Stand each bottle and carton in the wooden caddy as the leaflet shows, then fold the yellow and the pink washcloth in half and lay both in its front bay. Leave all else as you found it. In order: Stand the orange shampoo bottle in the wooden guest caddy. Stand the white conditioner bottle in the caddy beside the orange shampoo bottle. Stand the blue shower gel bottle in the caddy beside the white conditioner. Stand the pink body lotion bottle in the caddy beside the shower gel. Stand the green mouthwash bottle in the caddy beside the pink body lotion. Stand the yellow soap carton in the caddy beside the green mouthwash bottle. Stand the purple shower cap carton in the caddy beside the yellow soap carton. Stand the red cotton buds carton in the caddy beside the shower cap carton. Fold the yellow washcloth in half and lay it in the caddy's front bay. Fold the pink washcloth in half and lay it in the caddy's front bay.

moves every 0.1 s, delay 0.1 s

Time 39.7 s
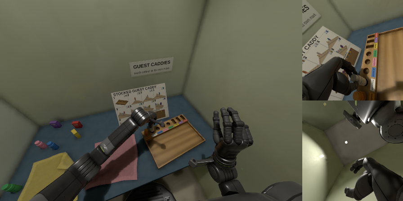C542 R554560302498445584484418446050t515514624i524579625m506580625r490540566l478539559e577619202 L500642348500600500460500408016t515470624i524439625m506440625r490457556l478458551e432616278 E491543

L500505499501500500500e497500499
L499506500
L498506501
L499506500
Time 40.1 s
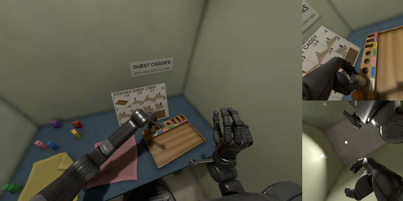C542 R554560302498445584484418446050t515514624i524579625m506580625r490540566l478539559e577619202 L500644348500600501460501408016t515470624i524439625m506440625r490457556l478458551e431616277 E491543

L500505500
L499505500
L499505501
L499506500
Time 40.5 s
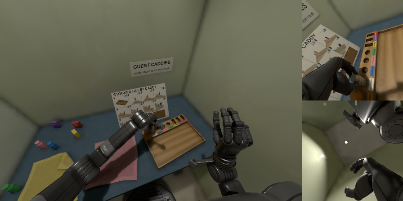C542 R554560302498445584484418446050t515514624i524579625m506580625r490540566l478539559e577619202 L500646348500600501460501408016t515470624i524439625m506440625r490457556l478458551e431617276 E491543

L499506500
L500505500
L499505501
L499505501
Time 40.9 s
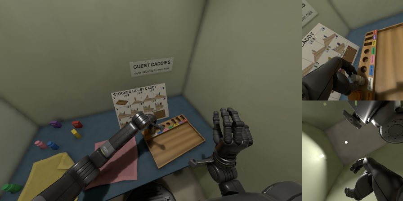C542 R554560302498445584484418446050t515514624i524579625m506580625r490540566l478539559e577619202 L500648347500600501460501408016t515470624i524439625m506440625r490457556l478458551e431617276 E491543

L499506501
L499505500
L499505500
L499505500
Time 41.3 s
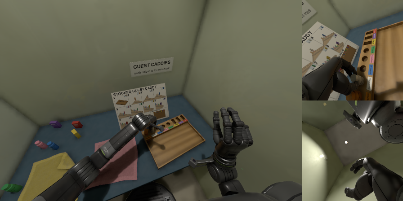C542 R554560302498445584484418446050t515514624i524579625m506580625r490540566l478539559e577619202 L500650348500600501460501408016t515470624i524439625m506440625r490457556l478458551e431618275 E491543

L499500500
L499499500
hold
hold
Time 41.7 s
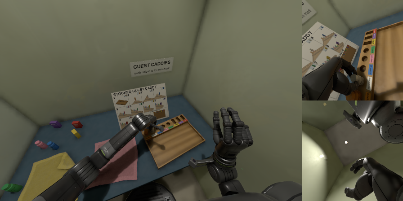C542 R554560302498445584484418446050t515514624i524579625m506580625r490540566l478539559e577619202 L500650348500600501460501408016t515471624i524440625m506440625r490457556l478458551e431618275 E491543

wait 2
Lm500504498
Lt501495499i499503499m500502499
L499499500t500501500i500499500m500499500
L499498500
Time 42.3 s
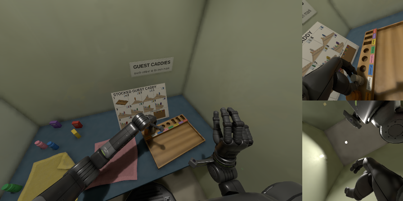C542 R554560302498445584484418446050t515514624i524579625m506580625r490540566l478539559e577619202 L500650348500600501460501408016t515471624i524439625m506440625r490457556l478458551e431618275 E491543

Lt500501500i500499500m500498500
L499498501t500502500i500498500m500498500
L499498501t500503500i500497500m500497500
L499498501t500508500i500490500m500490500r500502503l500500502
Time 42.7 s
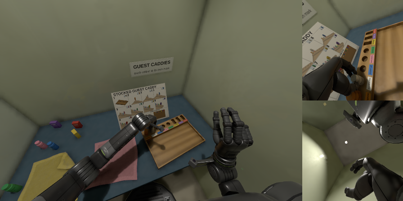C542 R554560302498445584484418446050t515514624i524579625m506580625r490540566l478539559e577619202 L500650347500600501460501408020t515473625i525437626m506438625r490457556l478458551e431618275 E491543

L499496500t500513500i499486500m500485500r500502506l500501503
L499486500t500515500i499483500m500483500r500502506
L496476500t500510500m500488500r500500503l501502505
L482473498r500500502l500501503
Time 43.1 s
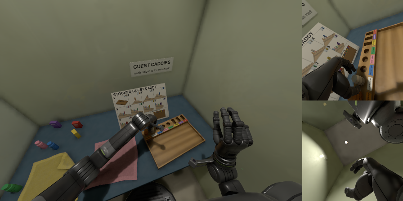C542 R554560302498445584484418446050t515514624i524579625m506580625r490540566l478539559e577619202 L500648347500600501460501408048t515485625i524422626m506422625r490460561l478459554e431617276 E491543

L464476495t500501500r500500502l500500503
L449486492500499500500r500500502l500500502
L442494491r500500502
L440499490r500500502
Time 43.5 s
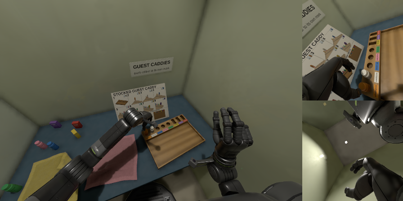C542 R554560302498445584484418446050t515514624i524579625m506580625r490540566l478539559e577619202 L487639345500600501461501408058t515490625i524417626m506416625r490460564l478460558e418616272 E491543

L440500490l501500501
L440500490
L440500491499499500500l500501501
L441499491
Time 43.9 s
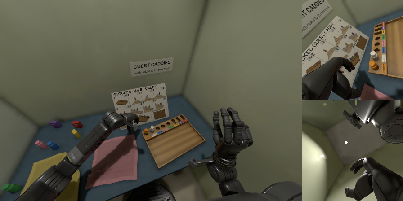C542 R554560302498445584484418446050t515514624i524579625m506580625r490540566l478539559e577619202 L467639342500600501461501408058t515490625i524417626m506416625r490460566l479460559e406615265 E491543

L440500491
L440500491500499500500e460480471
L440500491
L441499491
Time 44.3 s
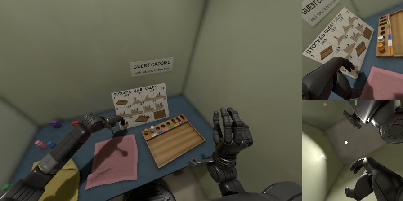C542 R554560302498445584484418446050t515514624i524579625m506580625r490540566l478539559e577619202 L445639338500600501462501408058t515490625i524417626m506416625r490460566l478461560e390610254 E491543

L441500491500499500500
L441500491
L440500491
L441499491499499501500
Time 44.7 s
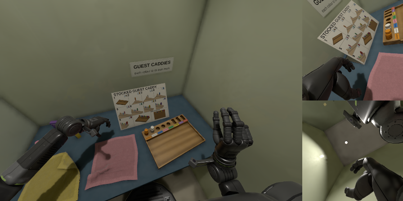C542 R554560302498445584484418446050t515514624i524579625m506580625r490540566l478539559e578619202 L422639335501600501463501407058t515490625i524417626m506416625r490460566l478461560e378601243 E491543

L441500491
L441500491
L441500491500499500500
L441499491
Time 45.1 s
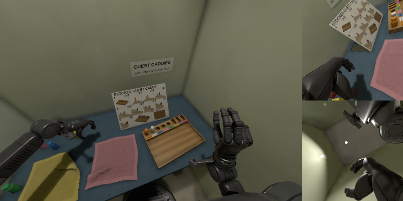C542 R554560302498445584484418446050t515514624i524579625m506580625r490540566l478539559e578619203 L397639331500600501464501407058t515490625i524417626m506416625r490460566l478461560e369588232 E491543

L442499491500499500500
L441499491
L441499491499499500500
L441499492
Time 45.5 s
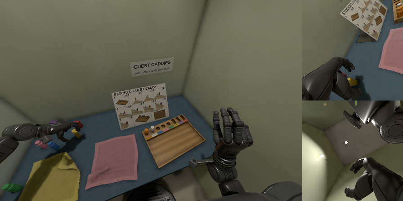C542 R554560302498445584484418446050t515514624i524579625m506580625r490540566l478539559e578619203 L377639327500600501465501406058t515490625i524417626m506416625r490460566l478461560e367583229 E491543

L443500492
L449500493500499501500
L456500493
L461499494
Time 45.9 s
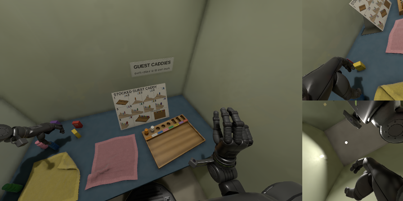C542 R554560302498445584484418446050t515514624i524579625m506580625r490540566l478539559e578619203 L355639324501600501466501406058t515490625i524417626m506416625r490460566l478461560e366582229 E491543

L465499495
L478499498
hold
L500499501
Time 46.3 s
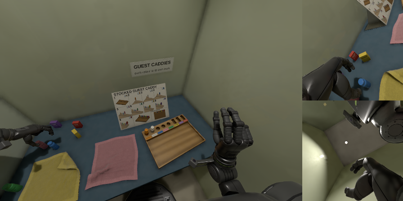C542 R554560302498445584484418446050t515514624i524579625m506580625r490540566l478539559e578619203 L342639322500600501466501406058t515490625i524417626m506416625r490460566l478461560e367583233 E491543

hold
hold
hold
hold
